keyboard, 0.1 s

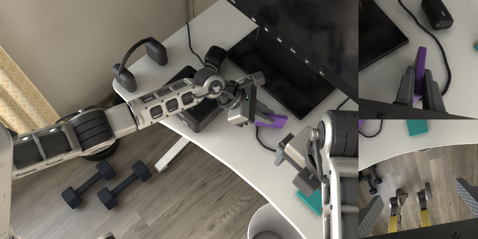R 174 647 179, 0 100 0, 66 0 -75, 110. L 173 920 436, 74 67 -12, -15 -1 -99, 12. Camera 977, -6 90 43, 100 6 0

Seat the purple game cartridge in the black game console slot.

L> a1 r6 w1 k3 q2 j1 x12
